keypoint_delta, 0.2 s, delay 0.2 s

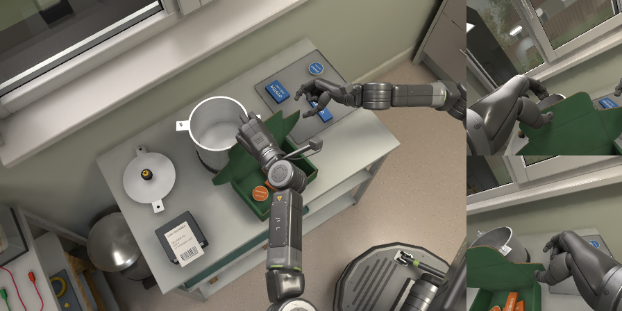R 94 1085 604, -72 65 -25, -32 1 95, 30, tips 15 16 125, 15 77 125, 6 44 74, -10 40 66, -22 39 60. L -43 991 489, -16 83 53, 54 53 -66, 35, tips 15 -22 124, 24 -71 125, 7 -72 125, -10 -40 66, -21 -39 59. Base. Camera 1294, -9 92 38, 99 10 0

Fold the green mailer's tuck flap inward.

R500500500501500496499500505t500500500i500500500m500500500r500500500l500500499 L499521501496496507508506494t500495500i500507500m500507500r500500500l500500500 B500500500
